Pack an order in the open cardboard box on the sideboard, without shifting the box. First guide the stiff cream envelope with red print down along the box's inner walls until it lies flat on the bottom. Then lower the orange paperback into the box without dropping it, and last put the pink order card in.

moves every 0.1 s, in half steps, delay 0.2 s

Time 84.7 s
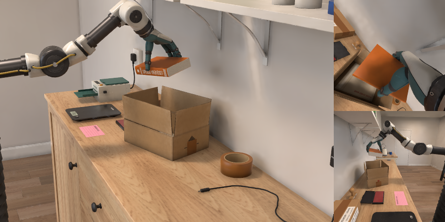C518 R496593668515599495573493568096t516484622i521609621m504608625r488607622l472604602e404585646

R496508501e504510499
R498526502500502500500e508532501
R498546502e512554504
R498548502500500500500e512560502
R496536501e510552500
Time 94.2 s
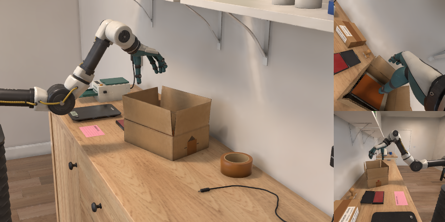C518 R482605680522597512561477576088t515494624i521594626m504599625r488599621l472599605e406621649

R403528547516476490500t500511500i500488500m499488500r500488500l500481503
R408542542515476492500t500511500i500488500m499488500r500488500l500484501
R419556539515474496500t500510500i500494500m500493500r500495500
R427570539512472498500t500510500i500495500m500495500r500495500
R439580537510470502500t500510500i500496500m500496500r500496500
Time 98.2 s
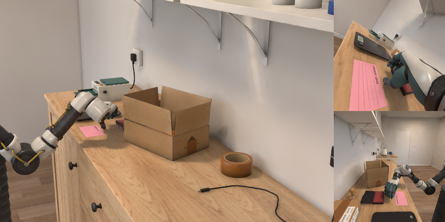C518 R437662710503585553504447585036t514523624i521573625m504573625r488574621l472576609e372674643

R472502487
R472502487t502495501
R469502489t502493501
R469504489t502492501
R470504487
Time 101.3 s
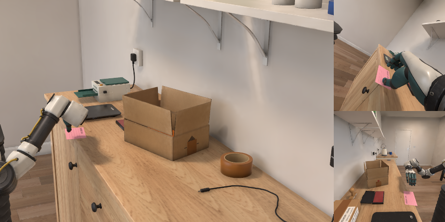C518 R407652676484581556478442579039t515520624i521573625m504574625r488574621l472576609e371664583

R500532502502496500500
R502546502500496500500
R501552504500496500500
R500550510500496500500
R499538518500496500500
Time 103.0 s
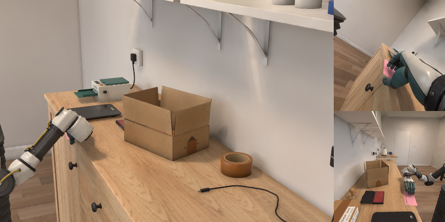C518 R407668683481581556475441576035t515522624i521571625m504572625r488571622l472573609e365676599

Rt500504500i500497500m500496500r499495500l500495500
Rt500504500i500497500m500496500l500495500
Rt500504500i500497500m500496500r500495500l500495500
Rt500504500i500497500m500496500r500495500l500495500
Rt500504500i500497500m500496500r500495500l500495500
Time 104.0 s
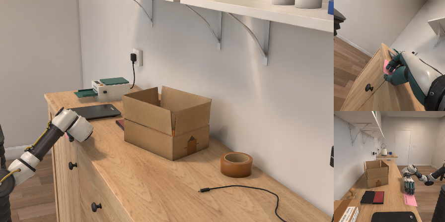C518 R407667682481580556475441576014t515533625i521562625m504561626r487557622l472557609e365676599

hold
hold
Ri500499499
hold
hold
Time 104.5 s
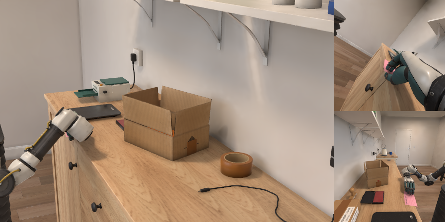C518 R407667682481580557475441576009t515538623i521561625m504562625r487557622l472559609e365676599

hold
R498492502
R498480502
R497470504t500503499i500499500m500497499l500499500
R497462504t500504499r500499500
R502452500498500500500t500504499i500498500
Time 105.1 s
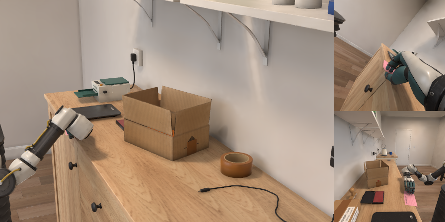C518 R407665683481581556475441576006t515539623i521560624m504560625r487557622l472559609e365676599

R509440495t501505499i500498500m500498500
R511432494t501505498i500497499l500499500
R513430496t501505498i500496499m500497499r500499500
R511442498t500506498i500496499l500498500
R506462499i500496499m501497499r500499500l500499500
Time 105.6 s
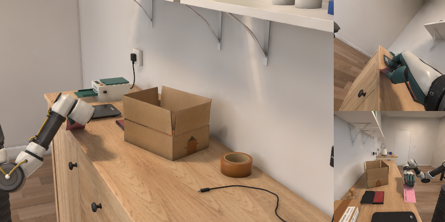C518 R409651682482581556475441577000t516544621i521558624m504557625r487556622l472558609e374670598

R502480500t500506498i500496499r500499500
Rt501507497i500494498m500496499l500499500
R498496502t500504499i500496499m500497499r500499500
hold
Rr500499500
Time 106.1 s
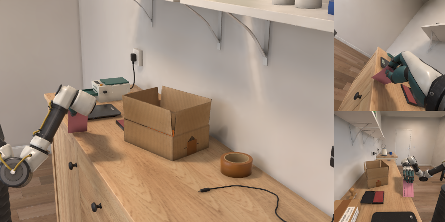C518 R411644681481581556475441577000t516546621i521557624m504556625r487555622l473556609e379666598

R503490509502504500500t500505498i499496499m500497499r500499500l500499500
R513478518501512504500
R527464533503520507500r500499500
R541452545505528509500t500506498i500495498
R551442547507534509500
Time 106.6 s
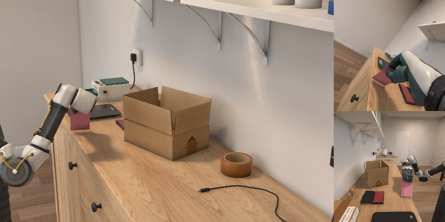C518 R414641684483580557481440578000t516545622i521557624m504555625r487553622l473555609e380667600

R555434546509536508500
R556430540511534506500t501509497i500494498m500496499
R559428534513534506500t501510495i499493497m500496498
R562428530513536506500t501511495
R565426527513536506500t501511495i499491497m501495498r500499500l500499500
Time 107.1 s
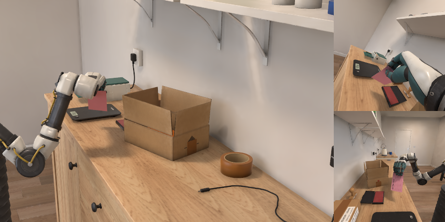C518 R429625696496574567509433574000t516546622i521557624m504555625r487553622l473555609e385666619

R565426523513536506500
R564426517511536506500
R563428512511536506500
R565428511511536506500
R565432509509536508500
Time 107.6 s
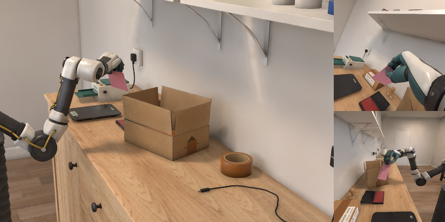C518 R448605702514566574536427558000t516546622i520556625m504555625r487552622l473554609e391659637

R562436504507538507500
R561442500505538507500
R559446497505536509500
R558450495502538511500
R554458493498538510500
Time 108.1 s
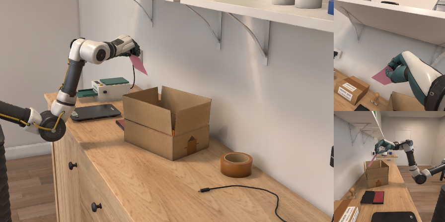C518 R469587702535562570560428535000t516546622i520556625m504555625r487552622l473554609e396642654

R550464492496536510500
R548470490494536511500
R545476485494536511500
R541480482492536511500
R537486482490536513500
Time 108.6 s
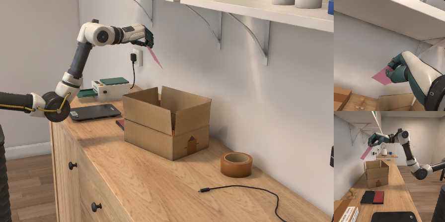C518 R483579699548569554576436514000t516546622i520556625m504555625r487552622l473554609e398628663

R534490479490536513500
R530496477488536510500
R529500474488534510500
R525504472488534512500
R521506469488534512500t499505498i500495498m500497498
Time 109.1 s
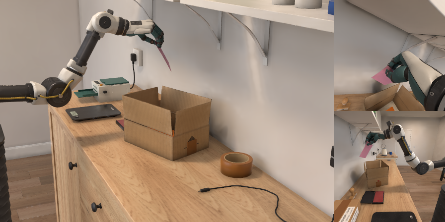C518 R493578693554578533583445495000t516546622i520556625m504555625r487552622l473554609e399618666

R520508467486534510500
R518510464486532510500
R516514462486532510500
R513516460485534508500
R511522459485534508500
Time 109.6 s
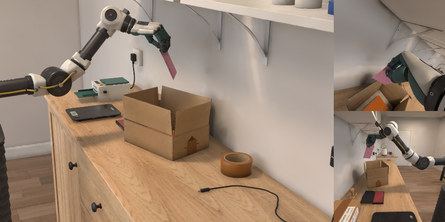C518 R499581682551586507584452474000t516545622i521556624m504555625r487552622l473554609e399608667

R509528457485532508500
R506540461487528506500
R503562472491522505500
R501580484493514503500
R499586494
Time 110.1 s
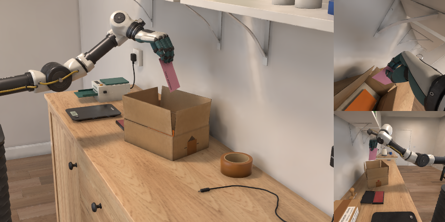C518 R502591670543588481577454457000t516545622i521556624m504555625r487552622l473554609e400603665

R496586499
R496584501
R496580501
R498570502
R496558501
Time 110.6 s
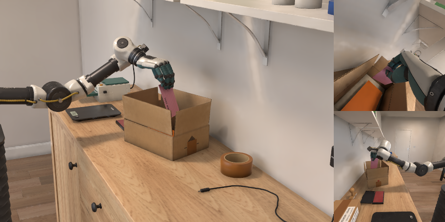C518 R502615668541588478576453455000t516545622i521556624m504555625r487552622l473554609e399621665

R496546501
R498530502
R498520502
R496512501
R496504501
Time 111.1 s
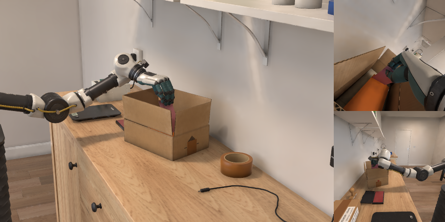C518 R503629669541588478576453455000t516545622i521556624m504555625r487552622l473554609e396632664

hold
hold
Rt499504499i500496499m500498500
Rt500501500i500499500m500499500
Rt500499500i500501500m500501500r500501500l500501500
Rt500497500i500503500m500503500r500504500l500504500
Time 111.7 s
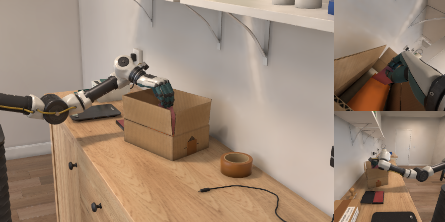C518 R502630669541588478576453455000t516545622i521556624m504555625r487552622l473554609e396633664

Rt500495500i500505500m500505500r500506500l500506500
Rt499488501i500508500m500508500r500509500l498511500
Rt499489502i500505501r500508500l499509500
Rt499491502r500507500l500507500
Rt500495501
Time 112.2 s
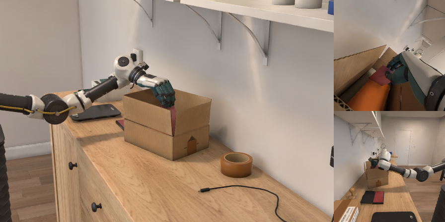C518 R502630669541588478576453455007t516539623i521562625m504560625r487558622l472560609e396633664

hold
R496496501
R487500504t500499500
R476504508500500502500
R470506509503500509500
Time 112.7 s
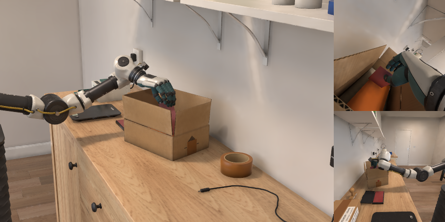C518 R502630669541588478576453455020t515530624i521565626m504564625r487565622l473567609e396633664

R471506505508502515500
R474508500511502522500
R476510496514502527500
R480512497516502529500
R484514499516502529500
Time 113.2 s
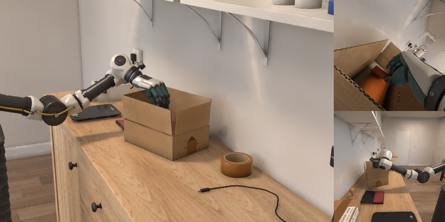C518 R496633670531593482580464452020t515530624i521565626m504564625r487565622l473567609e394634665

R485514506514502527500
R483514507513500522500
R483514507510500516500
R485514508505500509500
R487506508
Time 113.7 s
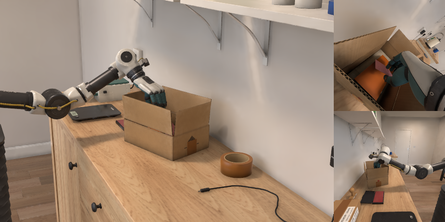C518 R491639671507600496585492448020t515530624i521565626m504564625r487565622l473567609e398628663

R487496508
R484486510
R482480509
R489466506
R496450501
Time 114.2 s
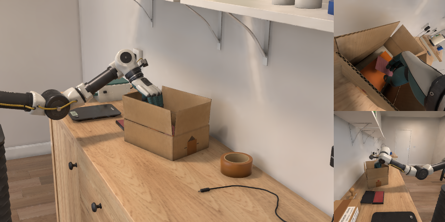C518 R487640673503600498585497448020t515530624i521565626m504564625r487565622l473567609e397629664

R502430498
R505414495
R507406495
R505414495
R503438496
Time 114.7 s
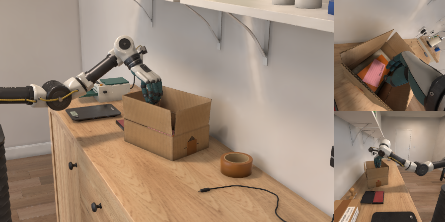C518 R487625673503600498585496448020t515530624i521565626m504564625r487565622l473567609e399618665

R500464498
R500484500
R498492500
hold
hold
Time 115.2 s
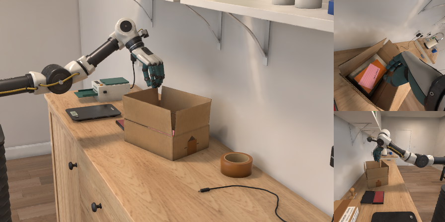C518 R489612672503600498585497448020t515530624i521565626m504564625r487565622l473567609e401605664

hold
R484490489t500494500i500506499m500506500r500506500l500506500
R470480475t500482500i500517499m500514500r501513500l499517500
R454470460t500481500i500519500m500519500r500519500l499519500
R445464453l500513500
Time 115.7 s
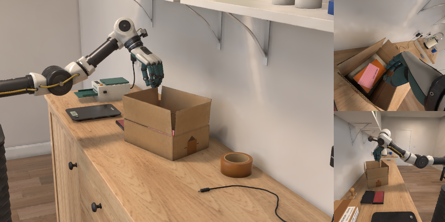C518 R487611671503600498585497448025t515527624i521567625m504567625r487568622l473570609e401606664

R443464450t500493500
R449468455l501501500
R464476470
R479484482
hold
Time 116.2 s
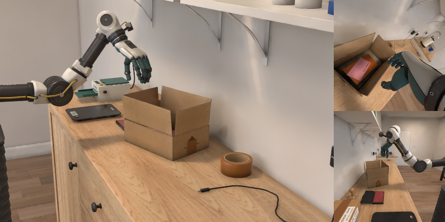C518 R474603658503600498585496448060t515509624i521584626m504584625r487584622l472587609e402615662

hold
hold
hold
R496496501
hold
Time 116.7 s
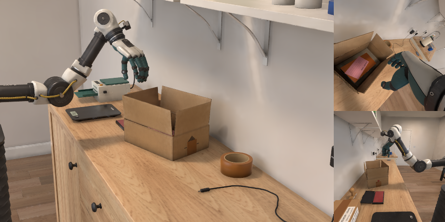C518 R473602657503600498585497448060t515509624i521584626m504584625r487585622l473587609e402616661

hold
hold
hold
hold
hold
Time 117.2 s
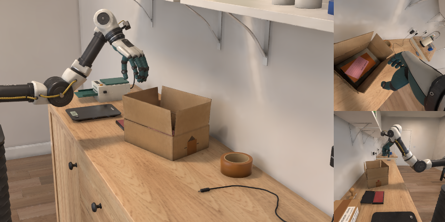C518 R473602657503600498585497448060t515509624i521584626m504584625r487585622l473587609e402616661

done
